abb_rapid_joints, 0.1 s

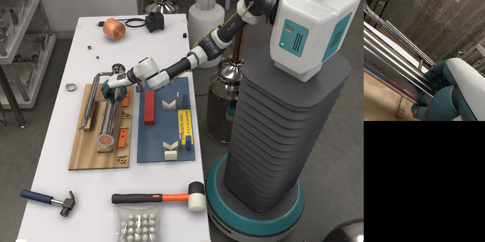R joints 3 32 87 -11 -52 57, 482 -529 861, 22 -20 -95, 70 -65 30, 36, tips 17 23 124, 21 73 125, 4 74 126, -13 77 122, -28 87 110. Torso joints 391. Base. Camera 959 404 1870, -45 -48 -76, -73 69 0
MoveAbsJ [2.9,32.2,87.0,-11.1,-52.0,57.1], vmax, fine, tool0;
g_MoveTo 35.7;
Set_thumb [17.3,23.1,124.1];
Set_index [21.1,73.2,125.0];
Set_middle [3.8,74.3,125.8];
Set_ring [-12.6,77.4,121.5];
Set_little [-27.5,87.0,109.5];
Set_torso [391.3];
Set_base [0.0,0.0,0.0];

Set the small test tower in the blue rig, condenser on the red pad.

MoveAbsJ [-4.7,35.3,99.1,-10.8,-58.3,61.1], vmax, fine, tool0;
g_MoveTo 21.0;
Set_thumb [17.2,49.5,116.1];
Set_index [20.8,58.0,121.3];
Set_middle [4.1,66.5,123.3];
Set_ring [-12.4,73.8,120.7];
Set_little [-27.6,87.0,109.5];
Set_base [0.2,0.0,0.0];
